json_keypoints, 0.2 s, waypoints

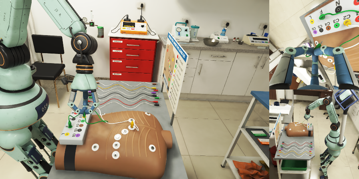R 386 -298 209, 0 -37 -93, 79 57 -23, 0, tips 0 -7 133, 7 4 130, -6 7 134. Base. Camera 538 -828 631, 5 86 -50, 100 -2 6
{"arm": {"points": [385.6, -252.9, 320.0, 378.2, -303.7, 211.0, 394.3, -292.1, 206.4], "thumb": [0.0, -7.5, 133.1], "index": [6.9, 3.9, 130.2], "middle": [-6.0, 7.1, 133.8]}, "base": [0.0, 0.0, 0.000]}

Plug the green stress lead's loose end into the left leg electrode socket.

{"arm": {"points": [393.1, -281.6, 310.5, 386.5, -336.7, 203.7, 404.5, -328.8, 200.3], "thumb": [0.0, 0.5, 127.1], "index": [0.9, 0.9, 126.2], "middle": [4.0, -1.9, 124.8]}, "base": [-0.1, 0.2, 0.000]}
